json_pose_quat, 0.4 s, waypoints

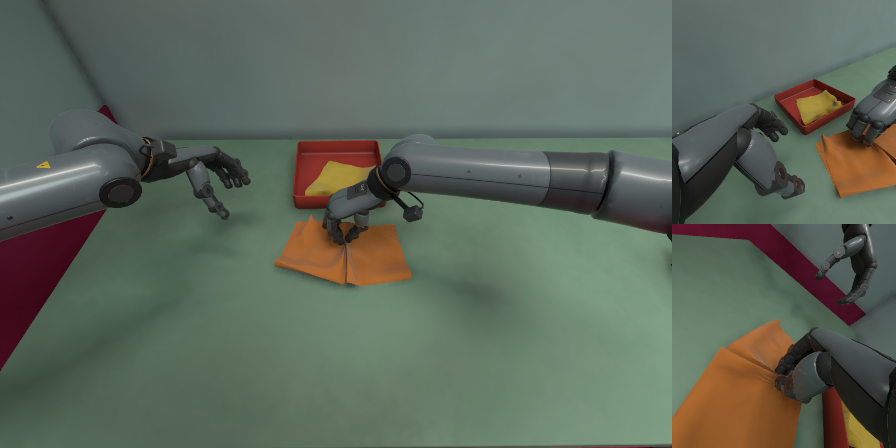R 535 -20 33, -1 3 -100, 6 100 3, 0, tips 17 41 122, 24 57 124, 6 57 124, -13 53 121. L 551 193 138, -7 -44 -89, -99 16 0, 70, tips 17 -3 123, 27 -89 125, 6 -90 125, -16 -90 121. Base. Head 0 49. Camera 128 0 537, 66 0 -75, 0 -100 0
{"right": {"position": [0.535, -0.020, 0.033], "rotation": [0.005, -0.030, -0.999, -0.013], "gripper": 0.000, "thumb": [0.017, 0.041, 0.122], "index": [0.024, 0.057, 0.124], "middle": [0.006, 0.057, 0.124], "ring": [-0.013, 0.053, 0.121]}, "left": {"position": [0.551, 0.193, 0.138], "rotation": [0.176, 0.631, -0.741, 0.147], "gripper": 0.070, "thumb": [0.017, -0.003, 0.123], "index": [0.027, -0.089, 0.125], "middle": [0.006, -0.090, 0.125], "ring": [-0.016, -0.090, 0.121]}, "base": [0.000, 0.000, 0.000], "head": [-0.001, 0.849]}

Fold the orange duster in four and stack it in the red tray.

{"right": {"position": [0.534, -0.020, 0.055], "rotation": [0.004, -0.031, -0.999, -0.009], "thumb": [0.019, 0.053, 0.117], "index": [0.023, 0.048, 0.121], "middle": [0.006, 0.054, 0.122]}, "left": {"thumb": [0.017, -0.004, 0.123], "middle": [0.006, -0.089, 0.125]}}
